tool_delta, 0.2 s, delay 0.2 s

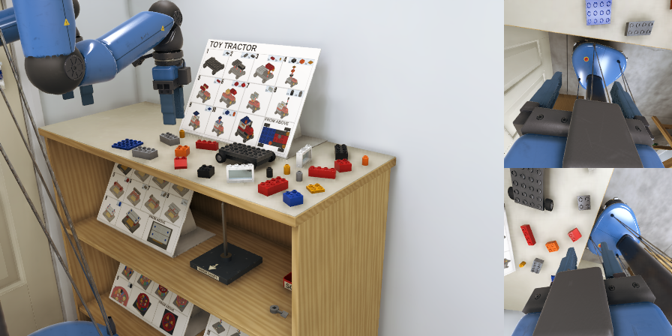R -193 313 1156, 1 100 -1, -21 -1 -98, 47. L -461 292 1290, 0 100 0, 71 0 -70, 94. Base. Camera 458, -1 36 93, 100 3 0

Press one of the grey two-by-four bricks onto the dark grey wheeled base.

R412431534500499522500 L500500500 B500500500
